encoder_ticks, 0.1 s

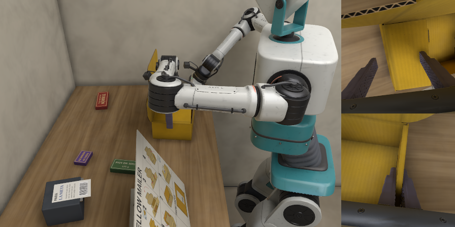R joints 90 63 -120 122 -145 48 -106, 493 -251 27, 57 11 -82, 18 -98 -1, 9. L joints 95 17 -101 96 93 -67 87, 451 -27 105, 6 -22 -97, 16 -96 23, 90. Torso joints 338. Base. Camera 110 992 804, 27 -80 -54, -95 -30 -3
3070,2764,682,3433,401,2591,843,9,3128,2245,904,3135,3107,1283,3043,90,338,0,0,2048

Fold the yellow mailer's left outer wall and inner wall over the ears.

3069,2765,682,3431,402,2589,844,6,3143,2161,836,3137,3013,1278,3150,60,339,0,0,2048
